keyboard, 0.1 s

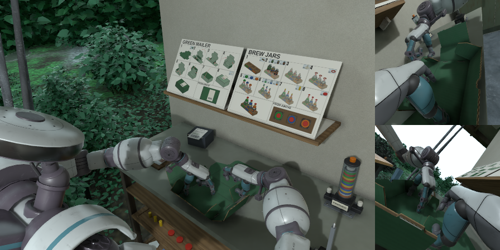R 141 859 1039, -35 85 39, -57 -53 63, 27, tips 25 25 134, 25 91 136, 8 54 93. L -4 897 1048, 0 100 1, -100 0 7, 67, tips 21 2 154, 21 -118 154, 8 -54 91. Camera 918, -3 46 89, 100 7 0

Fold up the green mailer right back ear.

R> a5 f3 w6 x1 thumb -1 1 0
